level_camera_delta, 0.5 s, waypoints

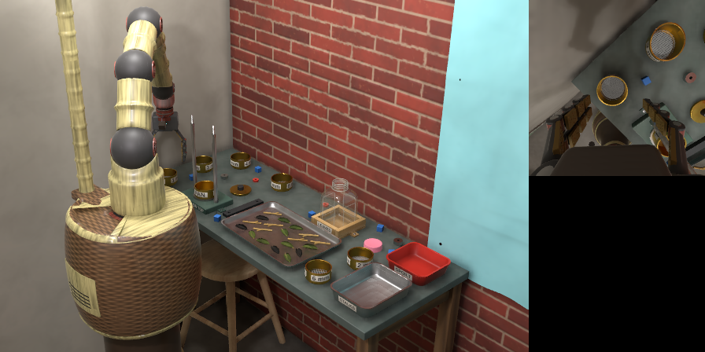R -366 1178 2508, 0 100 -1, 100 0 3, 102. Base. Camera 2046, 0 45 89, 100 0 0

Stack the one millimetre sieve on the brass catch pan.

R490514506501500501500 B500500500
